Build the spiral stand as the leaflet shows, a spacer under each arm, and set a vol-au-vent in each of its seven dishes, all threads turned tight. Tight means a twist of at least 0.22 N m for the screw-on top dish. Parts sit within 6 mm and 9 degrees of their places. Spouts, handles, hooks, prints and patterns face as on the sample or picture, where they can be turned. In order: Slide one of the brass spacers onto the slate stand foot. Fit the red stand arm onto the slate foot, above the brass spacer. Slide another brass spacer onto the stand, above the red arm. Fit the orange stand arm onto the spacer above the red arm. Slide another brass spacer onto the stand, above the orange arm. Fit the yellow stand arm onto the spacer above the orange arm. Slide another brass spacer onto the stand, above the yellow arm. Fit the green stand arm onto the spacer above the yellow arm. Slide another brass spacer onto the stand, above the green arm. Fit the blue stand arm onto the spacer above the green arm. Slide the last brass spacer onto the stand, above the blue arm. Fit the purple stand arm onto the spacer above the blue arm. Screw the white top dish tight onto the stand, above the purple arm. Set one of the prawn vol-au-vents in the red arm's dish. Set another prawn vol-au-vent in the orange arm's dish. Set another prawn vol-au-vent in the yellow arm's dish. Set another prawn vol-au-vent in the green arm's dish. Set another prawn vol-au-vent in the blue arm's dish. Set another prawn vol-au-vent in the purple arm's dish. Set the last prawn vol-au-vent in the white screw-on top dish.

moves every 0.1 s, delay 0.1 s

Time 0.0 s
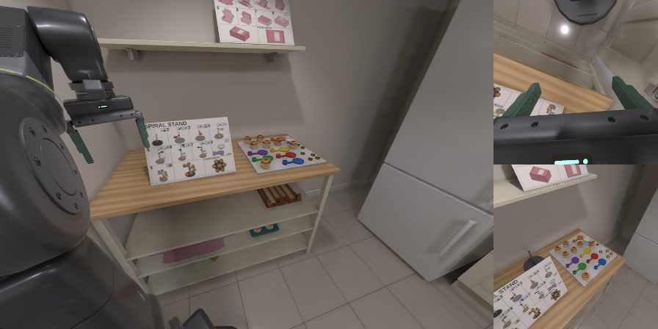C530 R416549345500600500430500428110e456516266 E454530

hold
E510510
E535532
E563557
E579572
E573567
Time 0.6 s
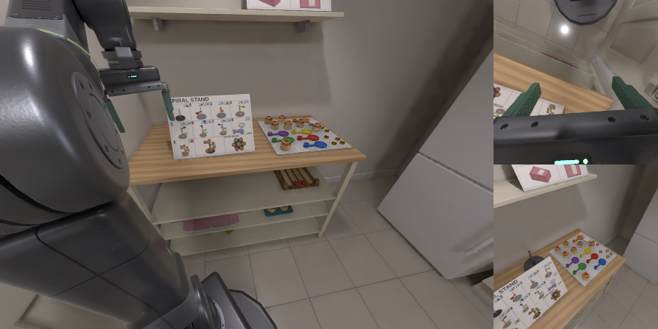C541 R443545361500600500417500445110e465512275 E467541

E547544
hold
hold
hold
hold
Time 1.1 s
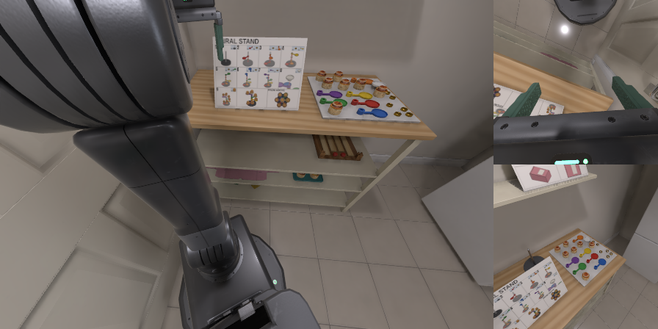C550 R465542369500600500409500459110e473509280 E476550

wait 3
R500497500
R500493500e500493500
R500489500e500487499
R500485499e500483499
R500481499e500481499
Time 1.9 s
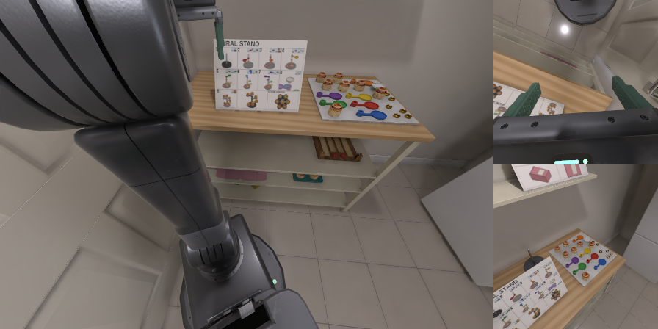C550 R465542369500600500409500459110e473509281 E476550

R500478500e500479500
R500475500e500479501
R500474500e500480502
R500477499e500480501
R500480499e500480500
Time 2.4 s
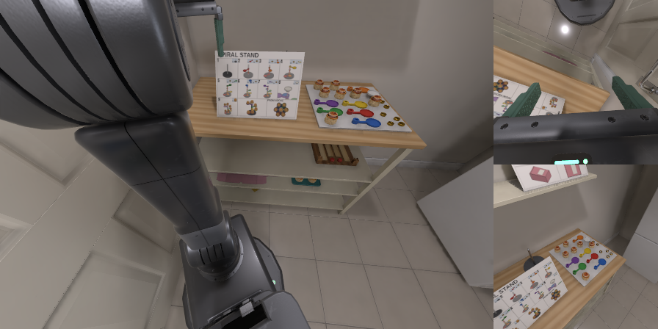C550 R465540369500600500409500459110e473509281 E476550

R499480500e500480500
R499481500e500480500
R500480500e500480500
R500480499e500480499
R500480500e500480500
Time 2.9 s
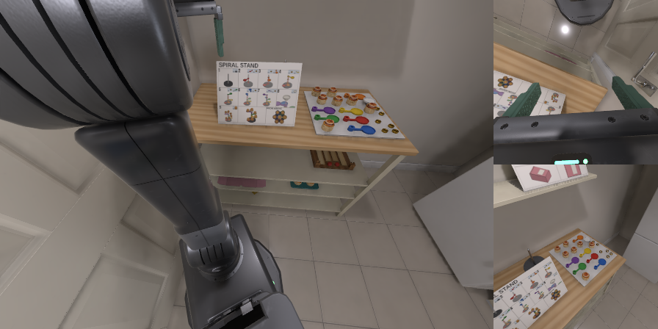C550 R465540369500600500409500459110e473510281 E476550

R500480500e500480500
R500481500e500480500
R500480499e500480500
R500480499e500480500
R500481500e500480500
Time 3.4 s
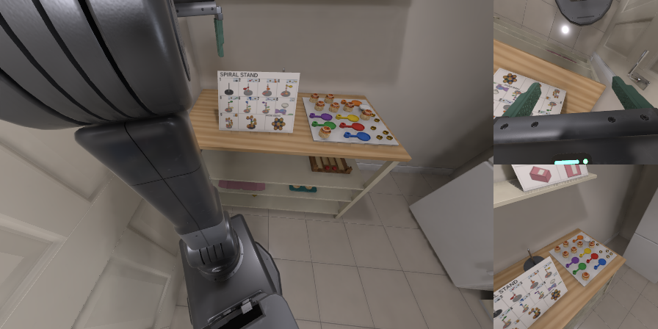C550 R465540369500600500409500459110e473509281 E476550

R500480500e500480500
R500479500e500480500
R500480499e500480500
R500481499e500480500
R500481500e500480500
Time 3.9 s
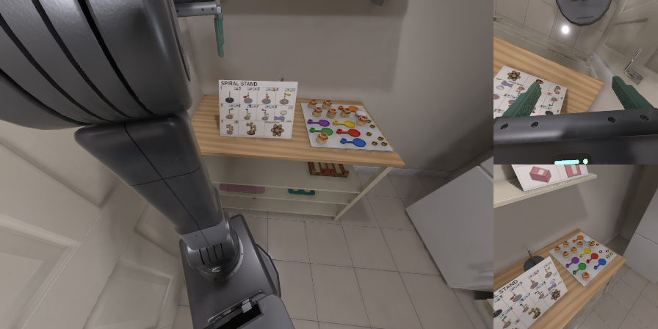C550 R465540369500600500409500459110e473509281 E476550

R499480500e500480500
R499479500e500480500
R500479499e500480500
R500480499e500480500
R500481500e500480500
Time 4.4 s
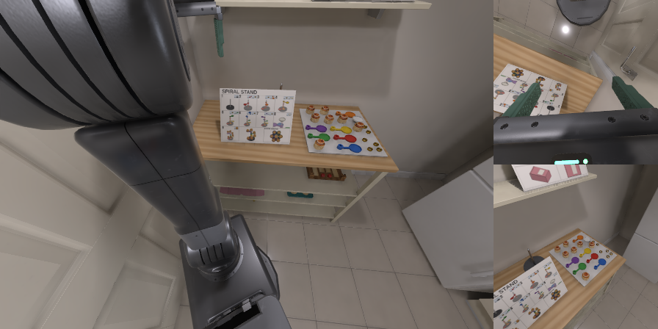C550 R465540369500600500409500459110e473509281 E476550

R500482500e500480499
R500485500e500480498
R500489499e500484498
R500493499e500491499
hold
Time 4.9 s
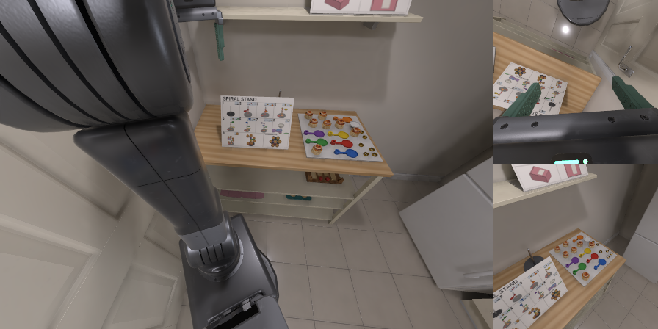C550 R465542369500600500409500459110e473509280 E476550

hold
hold
B500498500
B499493500
B498485500
B497477500
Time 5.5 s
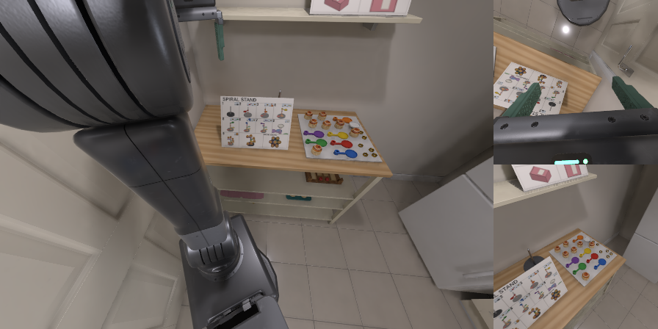C550 R465542369500600500409500459110e474509281 E476550

B497470500
B496464500
B495458500
B494452500
B494447500
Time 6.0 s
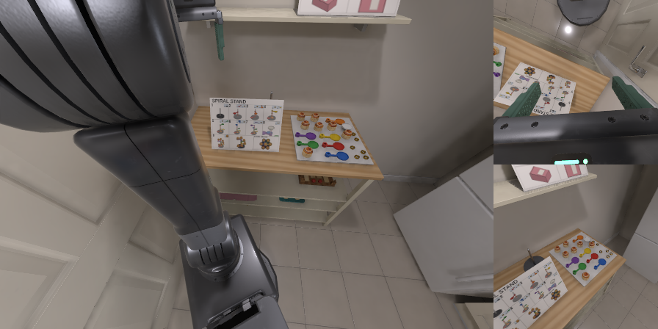C550 R465542369500600500409500459110e476509281 E476550

B494443500
B493439499
B492435499
B492433500
B492431500
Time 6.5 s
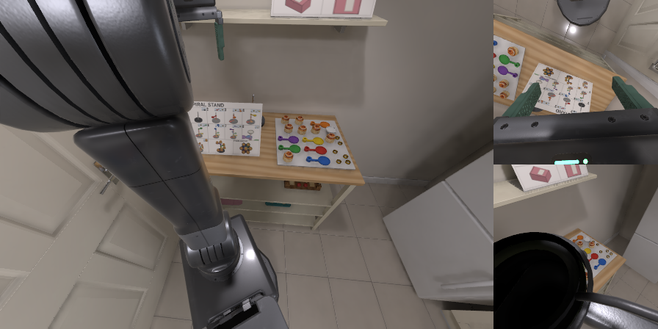C550 R465542369500600500409500459110e477509282 E476550

B492430500
B492430500
B492431500
B492432500
B493434500
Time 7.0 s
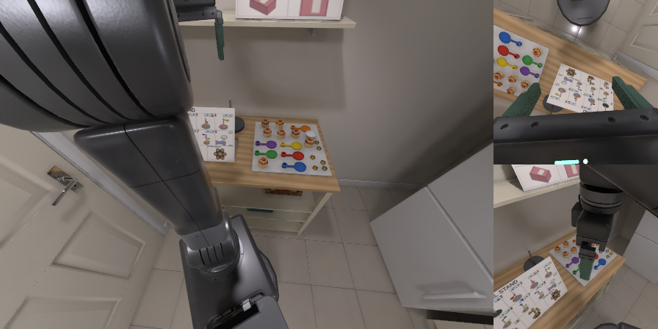C550 R465542369500600500409500459110e476509281 E476550

B493438500
B493442499
B493446499
B494450500
B495455500
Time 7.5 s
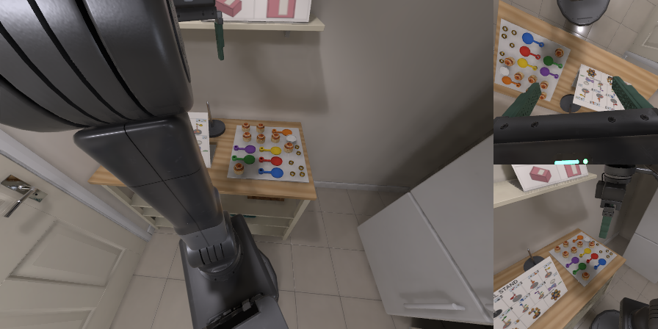C550 R465542369500600500409500459110e475509281 E476550

B496462500
B497469500
B497476500
B498482500
B499490500
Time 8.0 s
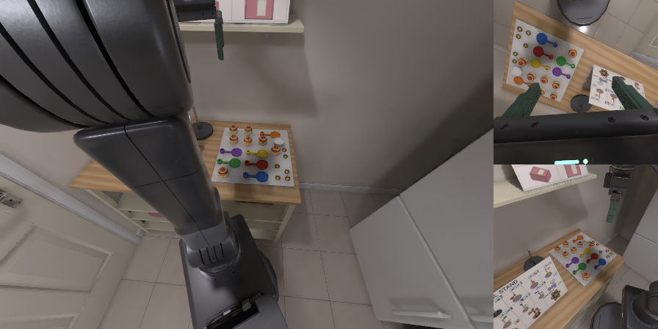C550 R464542369500600500409500459110e473509280 E476550

hold
hold
hold
hold
R507509500498505499460
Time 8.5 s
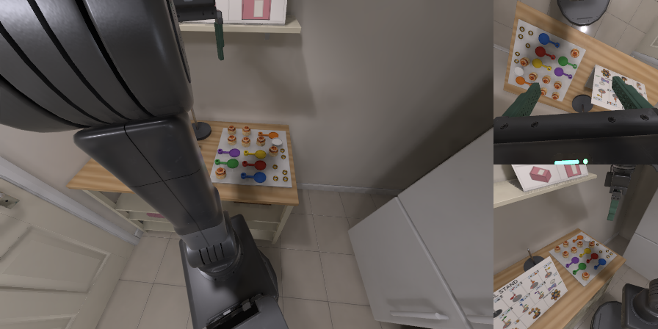C550 R465542369500600500409500459110e473509280 E476550

R513519500497510499460
R520532501495517499460
R527541501492522498500
R531547502491525498460
R532549502491526499467
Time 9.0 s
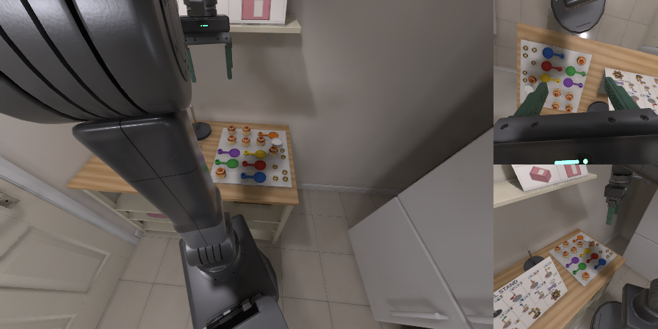C550 R475558369501599489401499487070e472509285 E476550

R533549501491526500500
R533549501491526501500
R532549501491526502500
R531548502491526502500
R531548502492526503500
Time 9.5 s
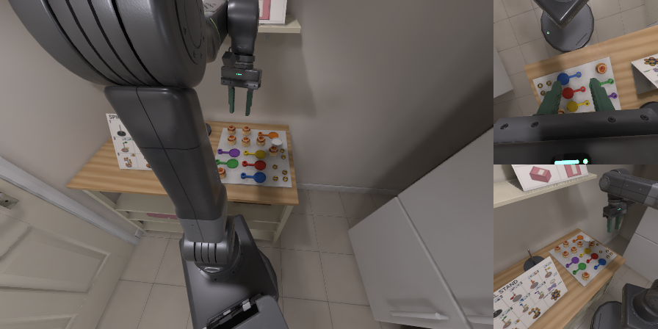C550 R493586370489596474407499538043e474510301 E476550

R531548502493526504500
R532548502493526505500
R532547502494525506500
R531547502495525506500
R531547502495526506500
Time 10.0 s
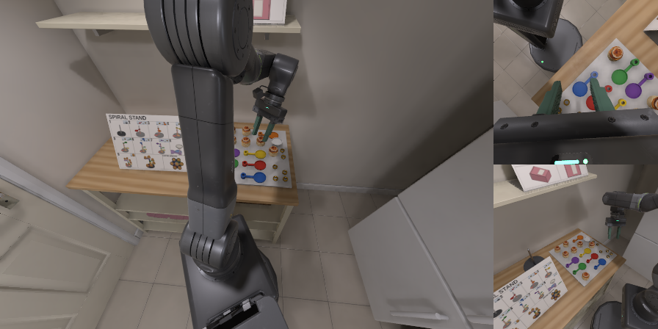C550 R511613372465589472437499578043e488517321 E476550

R531548502496526507500
R531547502497525508500
R530545502498524508500
R528542502498523507500
R521532501499518505500
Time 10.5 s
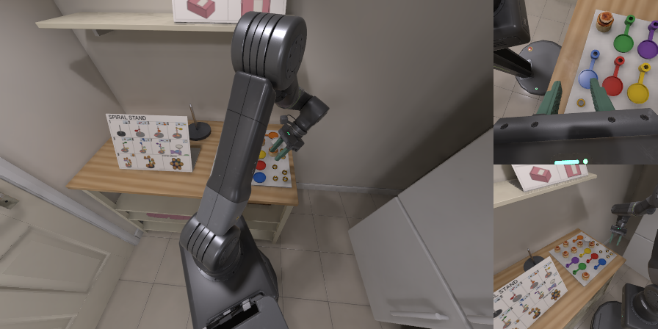C550 R528639373442580489481500598043e511531335 E476550

R514521500500511503500
R506510500500505501500
R501502500500502500500
hold
R499499499
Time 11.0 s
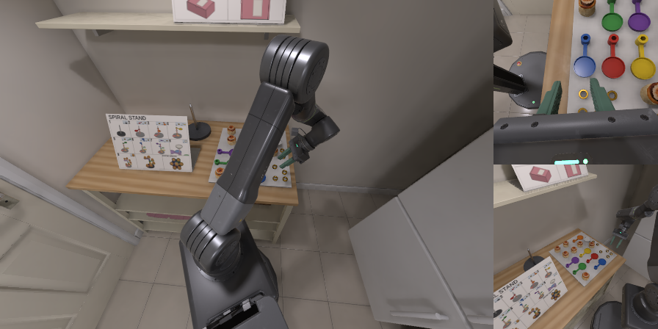C550 R533647374437578497496500600043e517534336 E476550

hold
hold
hold
R498499499
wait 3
R499509501500501501500
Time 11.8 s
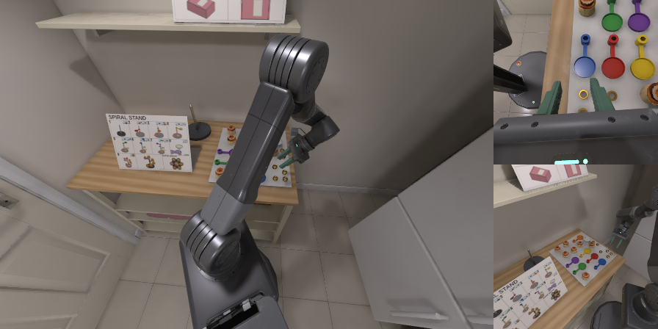C550 R533647373437578497496500600043e517534336 E476550

R498520502500503501500
R498531504500505501500
R498537504500506502500
R497541505500506502500
R497539505501506502500
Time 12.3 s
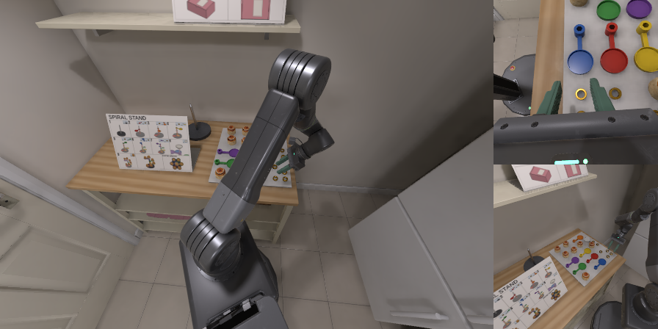C550 R532664376435576503505500600043e524544343 E476550

R498530503501505502500
R499520502500504501500
R499510501
hold
hold
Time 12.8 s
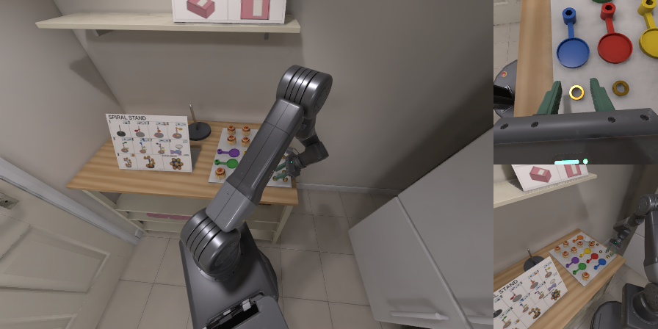C550 R532675377433574507510500599043e529551347 E476550

hold
R499508499
R499517499
R499517500
R499512499
R499507499
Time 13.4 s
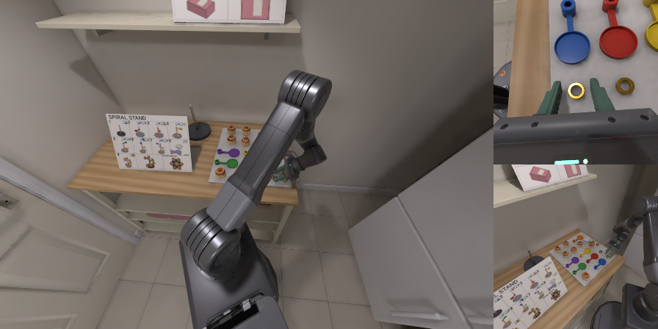C550 R531681377433574507510500599043e531555349 E476550

R500504499
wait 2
R499499499500500500460
R499500499500500500460
R499500500500500500460
hold
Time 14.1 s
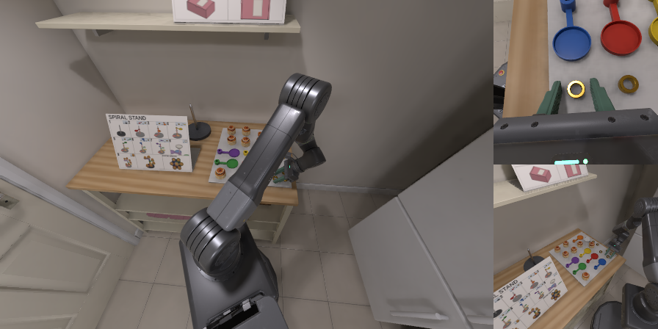C550 R532683377433574507510500599042e532557350 E476550

R499499499500500500467
hold
hold
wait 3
R499486500
R496473503
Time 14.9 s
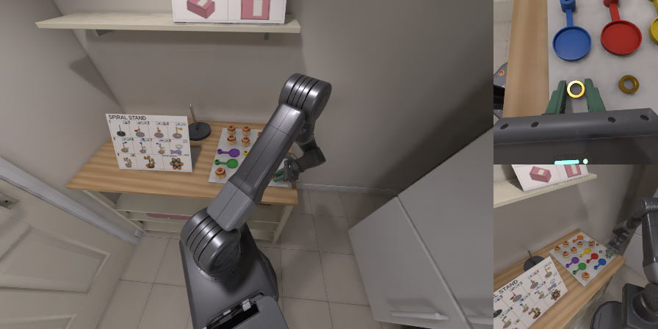C550 R531682377433574507510501599027e531555349 E476550

R486470511501501500500
R475472521500502500500
R464474530500503500500
R456477536500503500500
R453479539500503500500
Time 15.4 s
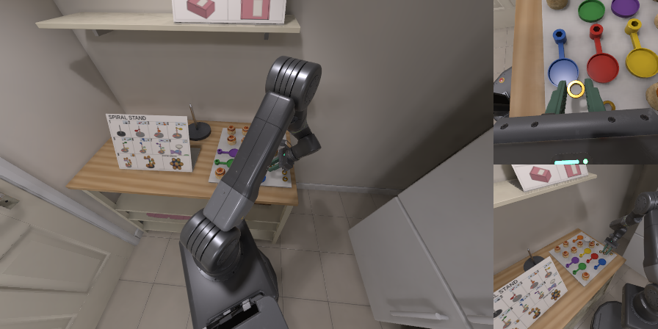C550 R519667388434575509514500599027e516544349 E476550

R453479540501503500500
R454479539501504500500
R454478539500504501500
R454478539500503501500
R454479539501503500500
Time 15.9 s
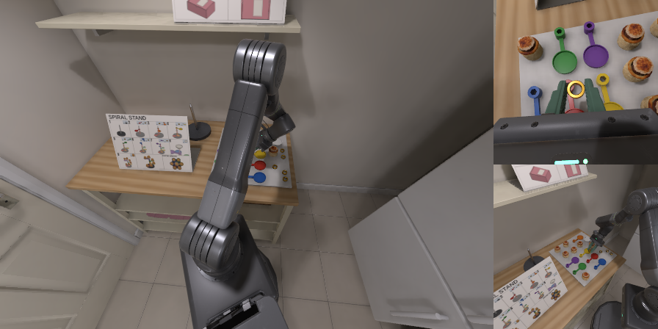C550 R493655410435575513520501598027e498538353 E476550

R454479538501503500500
R454478538501504500500
R454478539501504500500
R454478539500503500500
R454479538500503501500
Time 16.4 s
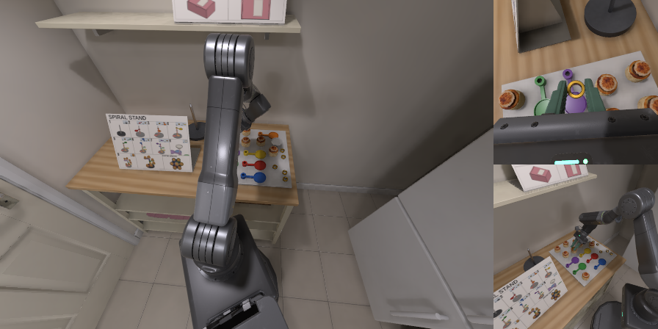C550 R468644433436575517526500597027e482538356 E476550

R454479538501504501500
R454478538501504500500
R454478538501503500500
R454479539501503500500
R455480539501503500500
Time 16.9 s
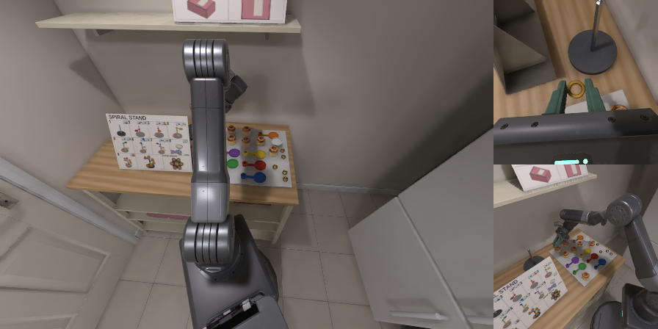C550 R443633455437575521531500595027e469543362 E476550

R455485538501503501500
R457491535500503501500
R466497527500502500500
R477500518
R489500509
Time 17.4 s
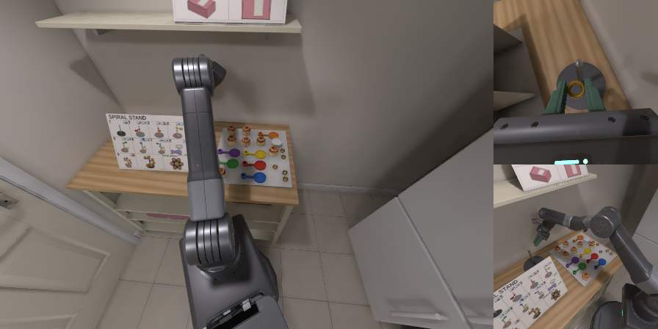C550 R421628473438575523536501593027e458555370 E476550

hold
hold
hold
hold
hold
R501500498
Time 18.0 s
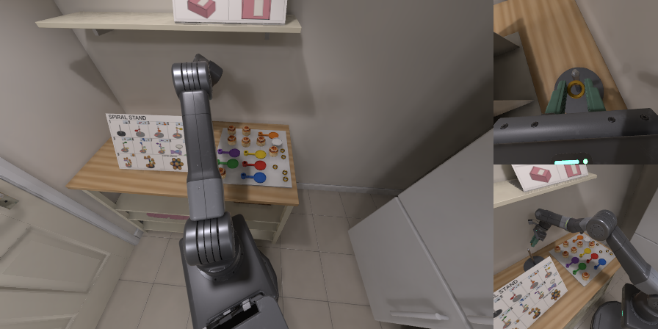C550 R419628475438575524536500593027e458556371 E476550

hold
hold
hold
R491499502
R482500505
R478503506
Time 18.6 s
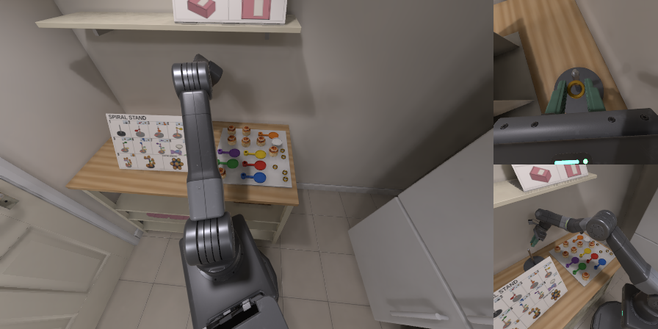C550 R417628476438575524536500593027e456558372 E476550

R481503506
R488508503
R495513500
R499513499
R500511499
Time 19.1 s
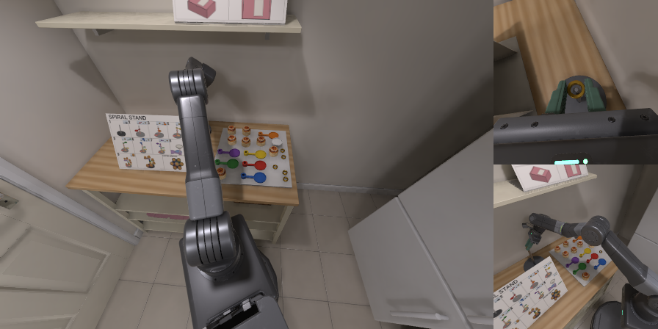C550 R410633478438575524536500593027e453562374 E476550

R500510498
R501511498
R501520499
R501530499
R500536499
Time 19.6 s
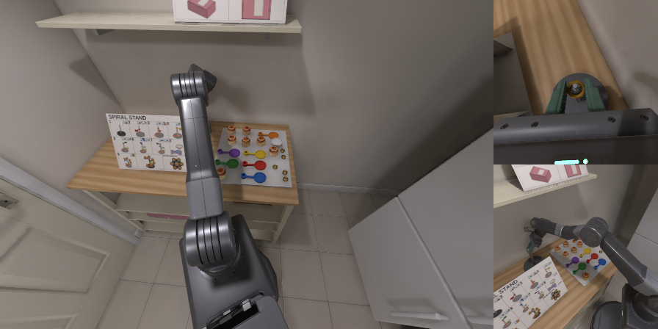C550 R410642478437574524536500593027e452566377 E476550

R500538498
R500541498
R500541499
R501540499
R500538498
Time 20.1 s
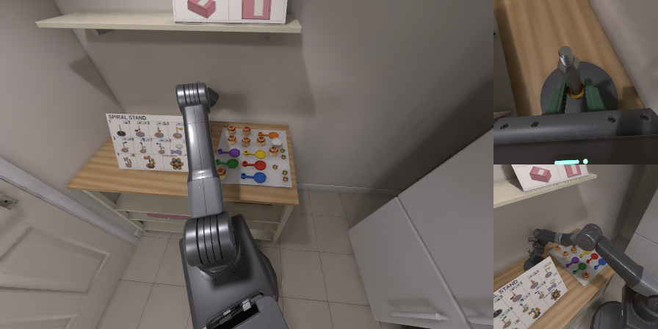C550 R410665478438575523536500593027e452578382 E476550

R500531498
R500522499
R501513499
R500507498500500500516
R500502498
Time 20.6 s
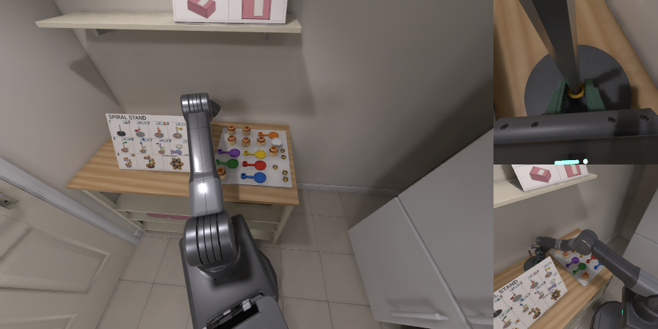C550 R410679478438574524536500593027e451585384 E476550

hold
hold
hold
hold
hold
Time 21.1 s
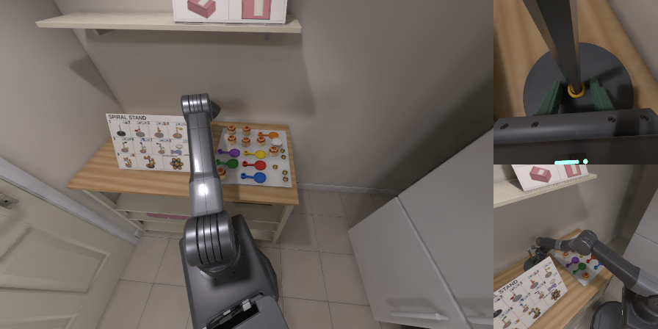C550 R410679478438574524536500593043e451585384 E476550

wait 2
R510494495501499500500
R522488490501497500500
R534483480500490500500
R541484471499483500500
R542487465500476500500
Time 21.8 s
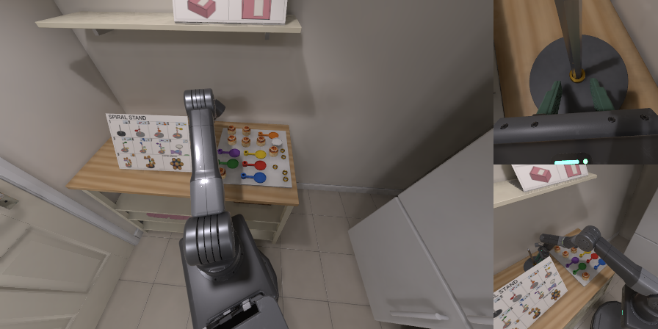C550 R421674472435574517526500597043e460577383 E476550

R538491461500470500500
R536494460499467500500
R536495460499467500500
R536495459500468500500
R536494459500468500500
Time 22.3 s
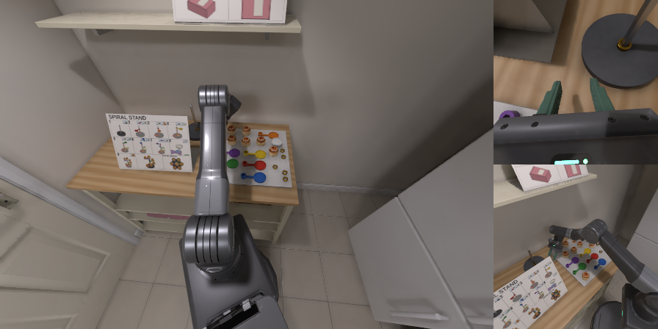C550 R442670451436574480470499595043e470576383 E476550

R537494459499467499500
R537495460499467499500
R536495460500467500500
R537494460500467500500
R537494460499467499500
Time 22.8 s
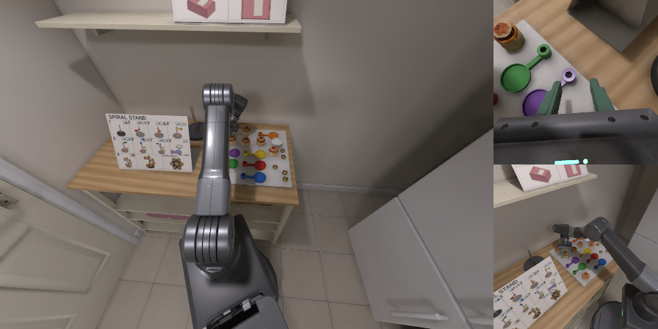C550 R463667430459574448421499561043e472573382 E476550

R537494460499467499500
R537494461500467499500
R537496461500468499500
R536505462500470499500
R534513466500474499500
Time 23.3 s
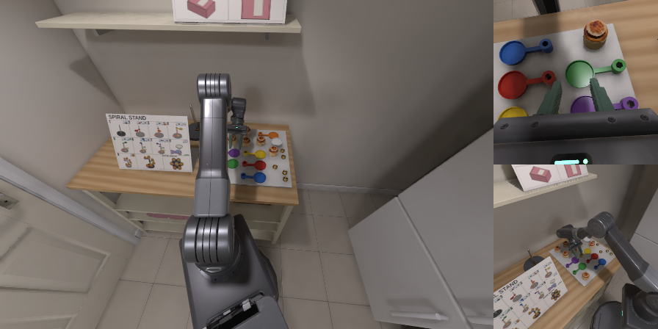C550 R483665409496575434400499506043e470562376 E476550

R525517475500482499500
R516516485500490500500
R507510493500495500500
hold
hold
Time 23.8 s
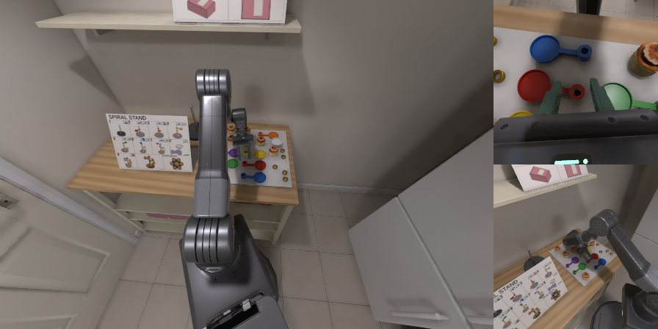C550 R493672400511574434402499482043e471562376 E476550

R500499498
R500501498
R500508498
R499516498
R499516499
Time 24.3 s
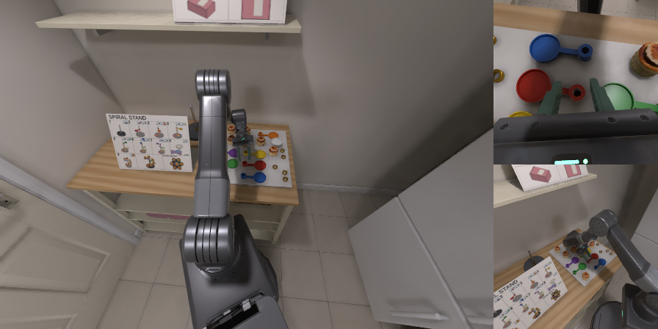C550 R493675399512574434402500482043e471564377 E476550

R500512499
R500507499
R500504499
hold
hold
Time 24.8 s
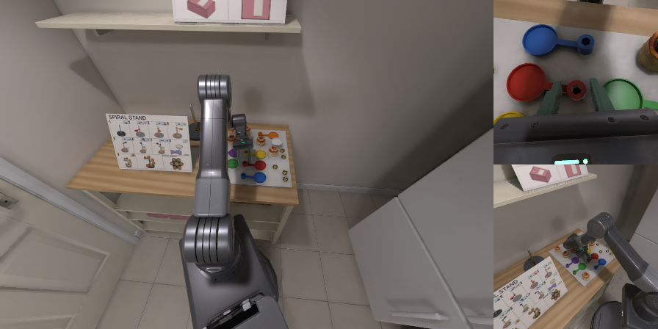C550 R493680399512574434402500482043e471567379 E476550

R499499499500500500460
R499499499500500500460
R499499499500500500460
R500499499500500500463
hold
hold
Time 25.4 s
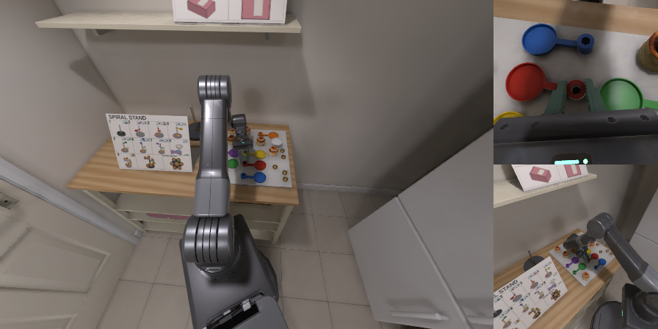C550 R493680399512574434402499482028e471567379 E476550

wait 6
R499487499500501499500
R497474501500504499500
R489468510500510500500
R479469520500517500500
R469471531500525500500
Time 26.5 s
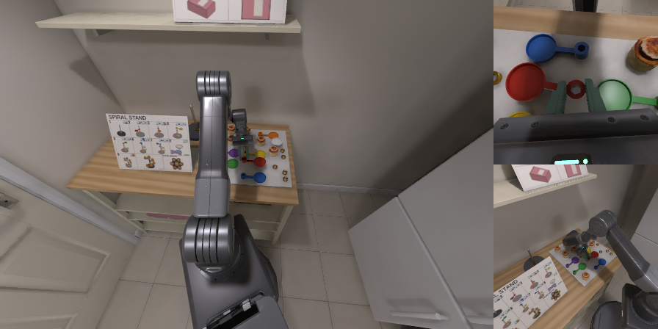C550 R490670403505574433400500493028e471562377 E476550

R462473538500530501500
R460474541500532501500
R459474542500533500500
R459474542500533500500
R459474543501533501500
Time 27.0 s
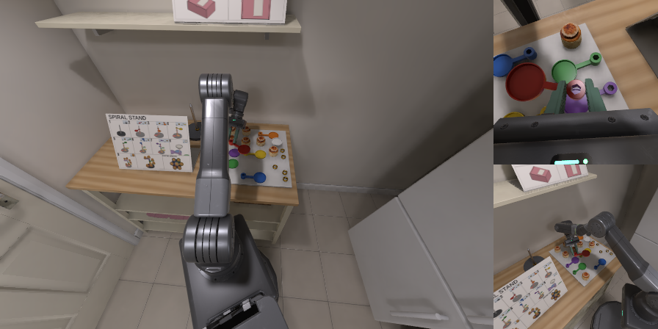C550 R469655425468574441412501548028e472567379 E476550

R460474543501533501500
R460474543500533501500
R459474544500533500500
R459474544501533500500
R459474544501533500500
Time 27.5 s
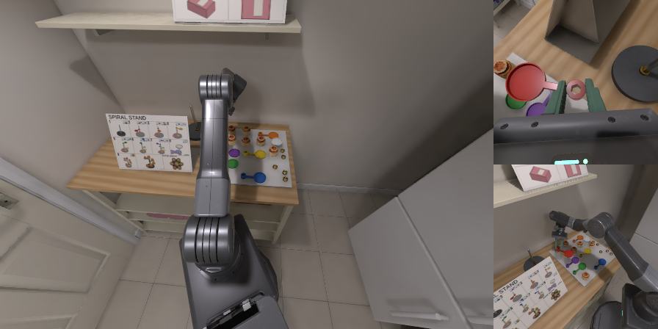C550 R447641449440575470456501590028e470566378 E476550

R460474544501534500500
R460474544501534501500
R459475542501532501500
R456481534501529500500
R454488524501524500500
